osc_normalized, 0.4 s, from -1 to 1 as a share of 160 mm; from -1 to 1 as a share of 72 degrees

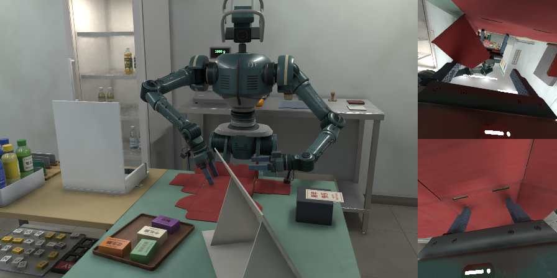R 456 -48 18, -1 42 -91, -100 -2 0, 79. L 433 111 84, 3 -100 -8, 100 2 6, 110. Base. Camera 1801 267 559, -94 -23 -26, -24 97 -1

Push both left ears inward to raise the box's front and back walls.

[0.000, 0.000, 0.000, 0.000, 0.000, 0.000, -0.45, 0.228, 0.000, -0.023, 0.005, -0.096, 0.012, -1.00, 0.000, 0.000, 0.000]
